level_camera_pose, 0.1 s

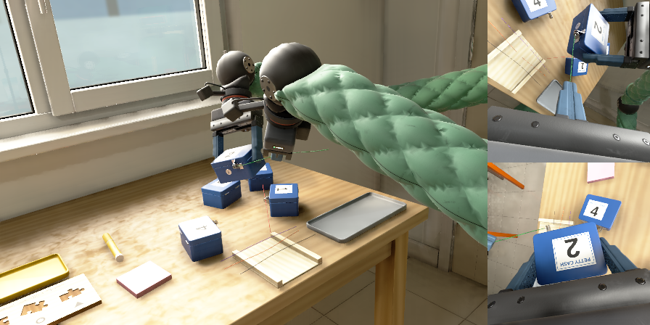R -38 274 806, -5 83 -55, -82 28 49, 90. L 42 233 705, -9 76 65, 25 -61 75, 0. Camera 448, -3 33 94, 100 9 0
R491568451495583445418528549090 L510558426491576565525439575000

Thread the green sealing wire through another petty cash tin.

R491568452495583445418528549080 L511558427
